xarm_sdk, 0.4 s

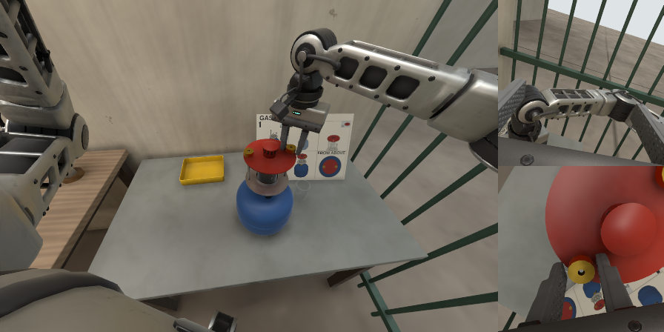R 477 16 339, 0 0 -100, 23 97 0, 32. L 341 89 662, 51 -86 -7, -85 -52 5, 110. Base. Head 17 45. Camera 118 23 611, 68 20 -71, 29 -96 0
right.set_servo_cartesian([477.0, 16.2, 339.1, 179.9, 0.0, 166.9])
right.set_gripper_position(247)
left.set_servo_cartesian([341.3, 88.8, 662.4, 143.8, -85.0, -22.8])
left.set_gripper_position(850)
base.move(0.0, 0.0, 0.0)
head.move(16.8, 44.9)

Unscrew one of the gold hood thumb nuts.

right.set_servo_cartesian([477.0, 16.2, 339.1, 179.9, 0.0, 110.9])
base.move(-0.1, 0.0, 0.0)
head.move(16.7, 44.8)
